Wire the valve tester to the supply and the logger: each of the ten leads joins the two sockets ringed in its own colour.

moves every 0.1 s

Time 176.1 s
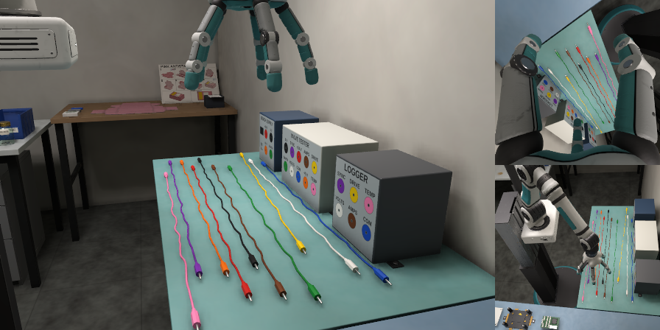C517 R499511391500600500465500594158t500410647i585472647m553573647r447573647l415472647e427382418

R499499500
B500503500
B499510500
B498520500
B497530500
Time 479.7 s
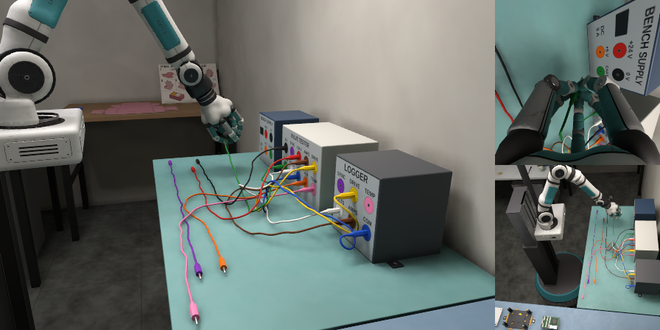C517 R489570553550581532567488427006t500489643i512496644m506507642r494512644l486494645e409438496

R513504507514519492500t500512492i482507486m488486487r508478484l521513484
R514507507515519493500t500513491i480507485m487485486r509477483l522514482
R515509506515520494500t500515490i478508483m486483484r510475481l524515480
R515511507515520494500i478508482r510475480
R515513507515519494500t500512492i481507485m487485486r509477483l522514483
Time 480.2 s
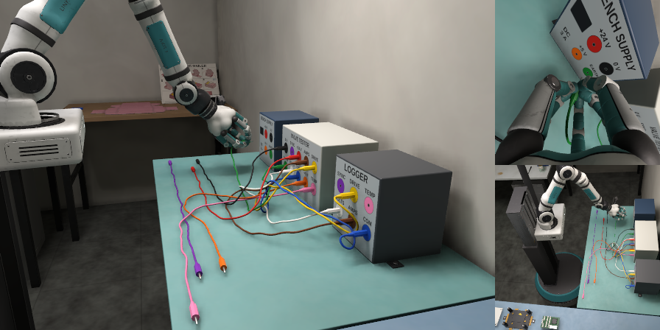C517 R498575558570565530534505406006t500490642i512496644m506507642r494512643l486494644e415444505

R516515507515519494500t500514490i478508482m486483483r510474480l524515480
R516516506515518494500t500512492i481507485m487485486r508477483l521514483
R515516505513515494500t500513491i480508484m487484485r509475482l523514481
R511512503510511495500t500514490i478508483m486483483r510474480l524515480
R506507502506507496500t500509494i485506489m489489489r506479486l518513486
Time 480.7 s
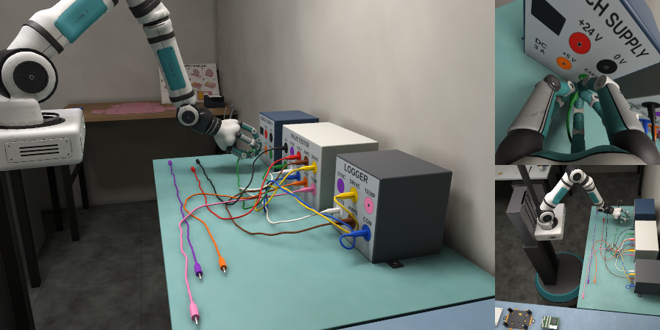C517 R506583561583551522509525404006t500490642i512496644m506507642r494512643l486494644e423457517

R502502501503503498500t500508495i487506490m491490491r505481488l516512488
R500500500501501499500
Ri487506491r505480488
hold
hold
R502498496499500504500
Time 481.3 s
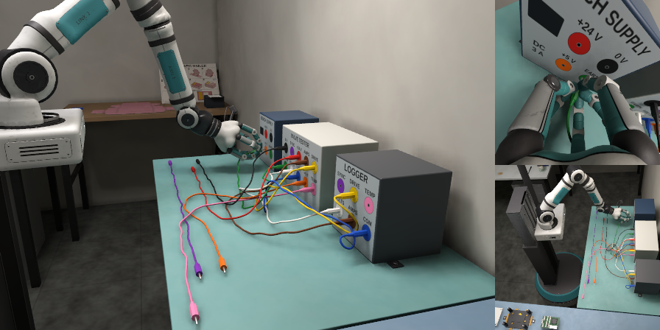C517 R507583561584549521508527404006t500490642i512496644m506507642r494512644l486494644e424459519

R505498493498500509500
R506498492498499510500t500509494i485506489m490489490r506478486l518514486
R506499493498499509500
R505501495499499506500i486506490
R505504497
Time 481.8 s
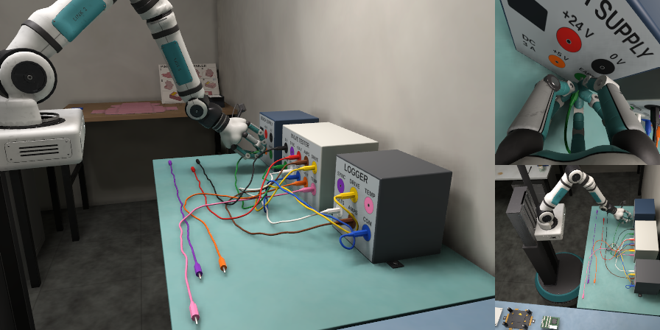C517 R510583559576561520505524403006t500490642i512496644m506507642r494512644l486494644e424455514

R504504498
R502503498
R502501498t500510494i485506489m489488489r506477484l519514485
R502501499t500511493i483507488m488487488r507476483l521515484
R502499500
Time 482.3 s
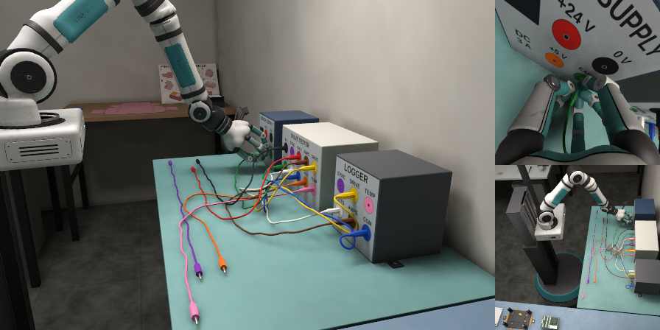C517 R511586558576562520506524403006t500490642i512496644m506507642r494512644l486494644e426457514

R502498500t500512492i482507486m487486486r508475481l522515482
R503498500
R503498500t500514491i480508484m486483484r510473479l525516479
hold
hold
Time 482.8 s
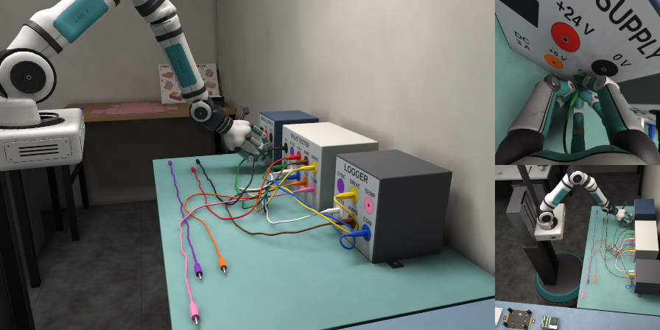C517 R512585558575563520506524403006t500490642i511496644m505507642r494512643l486494644e426457514

R501499499501501494500t500520485i472510475m482477475r515467469l532519469
R500500499503500488500t500521483i470511472m481475472r516466466l534519466
R499500499504500485500t500521483l534519466
R499499499505500484500m481475471r516465465
R499499499505500484500
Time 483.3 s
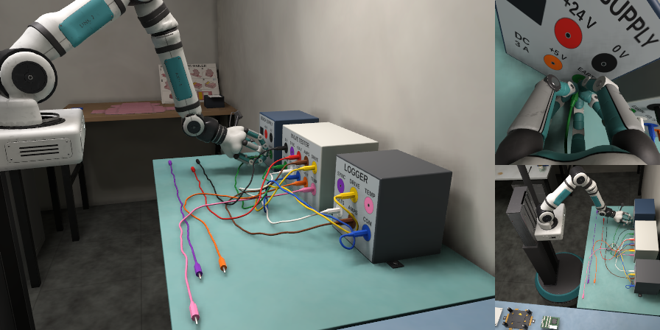C517 R512586558587543523511528405005t500491641i510497643m505507641r494512643l487495644e428463518

R499498499505500484500
R500499499504500484500i470510470m481475472
R501498500503500486500t500521484m481474471r519469469l535513468
R502497500501500496500
R504496500499500507500
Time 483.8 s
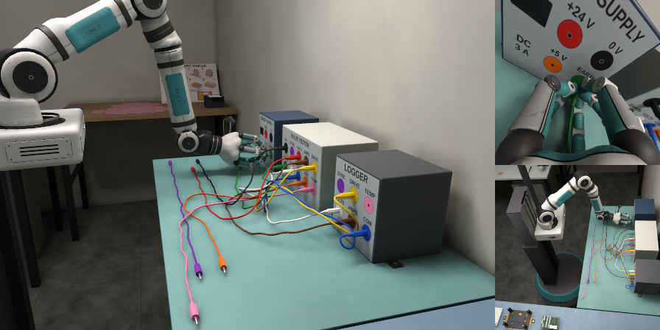C517 R512586558593528525516530406004t500491641i508497642m505507641r495512643l488493643e432472523

R506495500498500511500
R508495501497500511500
R507498501499500505500t500522483l532516468
R506499500501501497500
R509500501502501492500
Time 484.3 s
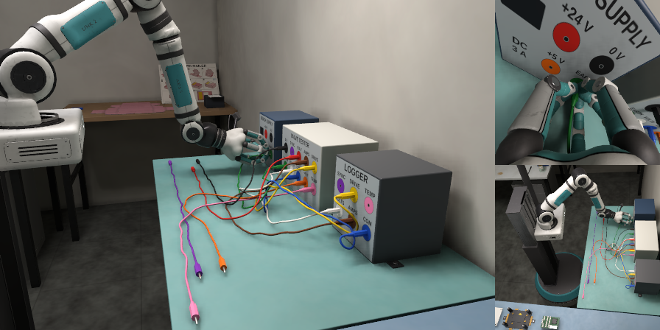C517 R514586559590536524513529405004t500491641i508498642m505507641r495512643l489493643e430467520

R512499502503500491500
R513499502502500493500
R514498503
R516498503
R517499503
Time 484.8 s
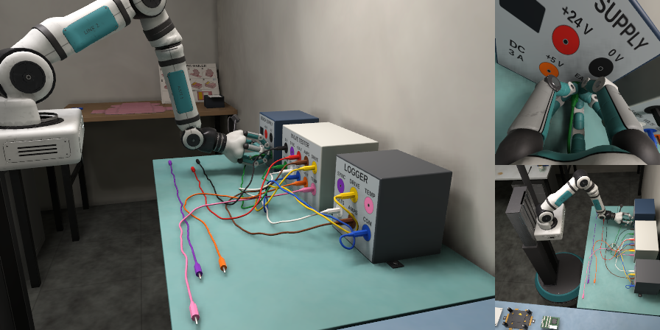C517 R515585559593529524516529406004t500491641i508498641m504507641r495512643l489493643e432471522

hold
R516499502
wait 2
R508499501500500500500
R501499499
R500499498
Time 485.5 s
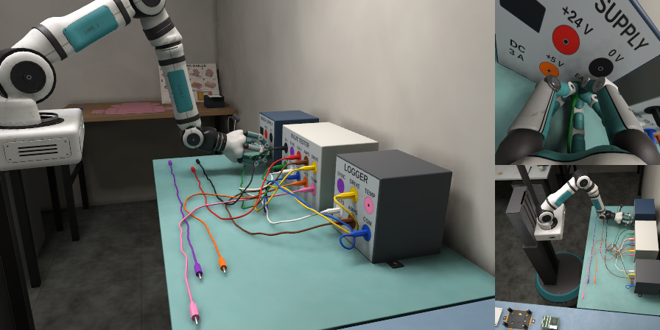C517 R515585559592530524516529406004t500491641i508498641m504507641r495512643l489492643e432470522

R499499498
hold
hold
Rt500518486i474508475m484476476r517472473l530515473
Rt500506495i488503490m493489490r508484488l516509488
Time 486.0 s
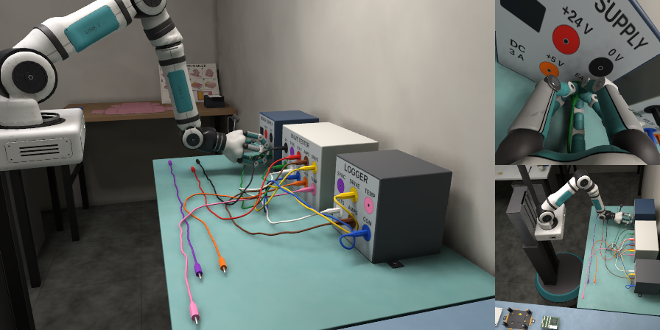C517 R515585559592529524515529406004t500491641i508498642m504507641r495512643l489492643e432470522

R498498498t500491503i507497502m505505502r496501500l496502500
R496497498t500486505i514495505m509512505r491507503l489500503
R490494497t500487505m509512506r490508504l488500503
R485491495r491507504l489501503
R482487492500500501500r497503502l495500502
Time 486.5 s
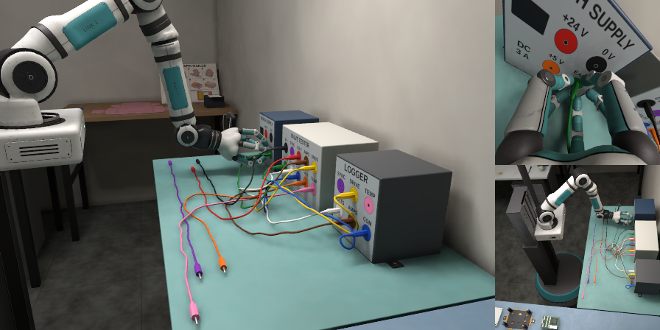C517 R510583558592529524516529406032t500476647i522493646m514519647r485520647l476492647e430468522

R481484487500500503500m501501500l500501500
R482484477501500508500i501500500r501499499l502500500
R485487466501500513500r501499499
R488490455502501517500
R491492449502503519500
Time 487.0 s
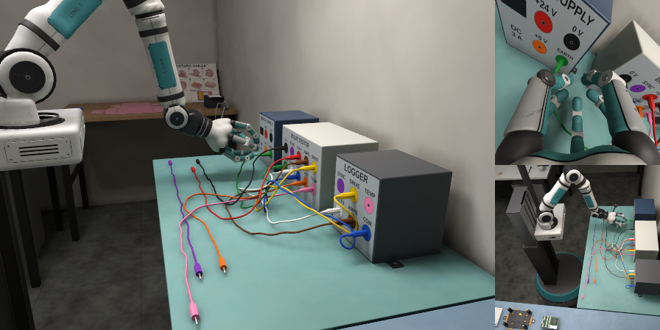C517 R502577541584548524508534406032t500476647i523492646m514519646r485519646l477492647e423452509

R492494447502504518500
R491495447501505517500
R491495447501507516500
R492495447501508514500
R492496447501509513500
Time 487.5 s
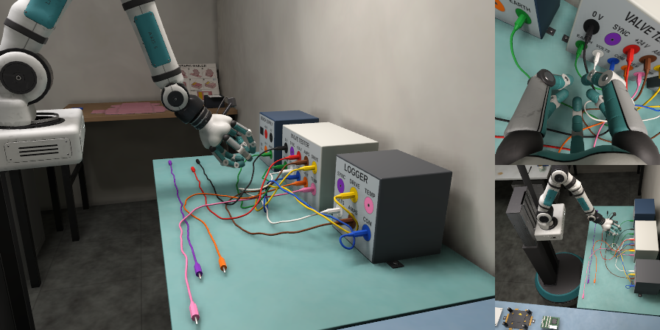C517 R497575512569570517487536408032t500476647i523492646m514519646r485519646l477492647e415439488

R492496447501510512500
R491496447501511511500
R491497447501513511500
R491497448502515511500
R492498448503517511500
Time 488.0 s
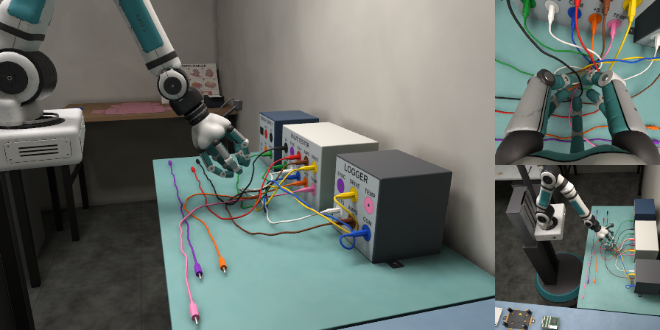C517 R492574484555583505458533416032t500476647i523492646m514519646r485519646l477492647e407434476

R492498447503518510500
R492498446503519509500
R492499445504519509500
R492500445504519509500
R492501444504519508500
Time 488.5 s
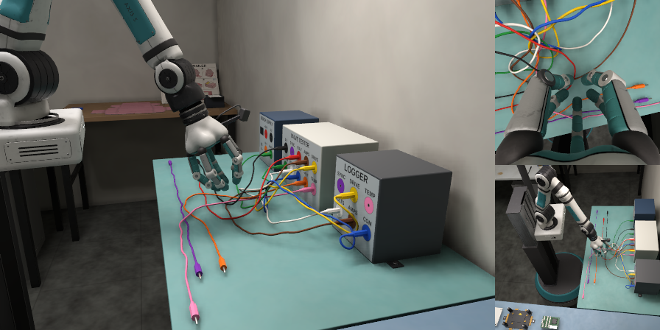C517 R487574455539592495426528438032t500476647i523492646m514519646r485519646l477492647e404432468

R492502444504519507500
R492502445504519507500
R492502446504519507500
R492503446503517507500
R492504447502516507500
